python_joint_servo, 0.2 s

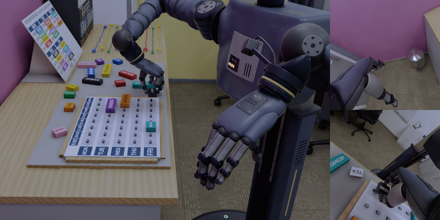R joints 57 93 -76 130 -69 93 60, 220 -356 75, 0 -1 -100, -91 41 0, 15, tips 14 26 124, 15 68 124, 7 45 63, -10 43 56, -22 41 51. L joints 80 86 -54 126 81 -82 39, 440 360 276, 0 0 -100, -100 0 0, 96, tips 15 12 123, 21 -106 124, 4 -106 125, -13 -107 122, -28 -104 102. Torso joints 653. Base. Camera 790 743 638, -44 -77 -46, -88 48 3
right.servo_j([0.994, 1.616, -1.320, 2.267, -1.203, 1.628, 1.047])
right.gripper.move(0.015)
right.move_thumb(0.014, 0.026, 0.124)
right.move_index(0.015, 0.068, 0.124)
right.move_middle(0.007, 0.045, 0.063)
right.move_ring(-0.010, 0.043, 0.056)
right.move_little(-0.022, 0.041, 0.051)
left.servo_j([1.388, 1.509, -0.950, 2.198, 1.412, -1.432, 0.685])
left.gripper.move(0.096)
left.move_thumb(0.015, 0.012, 0.123)
left.move_index(0.021, -0.106, 0.124)
left.move_middle(0.004, -0.106, 0.125)
left.move_ring(-0.013, -0.107, 0.122)
left.move_little(-0.028, -0.104, 0.102)
torso.move(0.653)
base.move(0.000, 0.000, 0.000)

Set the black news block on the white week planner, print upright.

right.servo_j([0.992, 1.544, -1.311, 2.255, -1.188, 1.590, 1.141])
right.gripper.move(0.000)
right.move_thumb(0.016, 0.038, 0.121)
right.move_index(0.016, 0.057, 0.122)
right.move_little(-0.021, 0.040, 0.052)
left.servo_j([1.388, 1.510, -0.950, 2.199, 1.413, -1.432, 0.686])
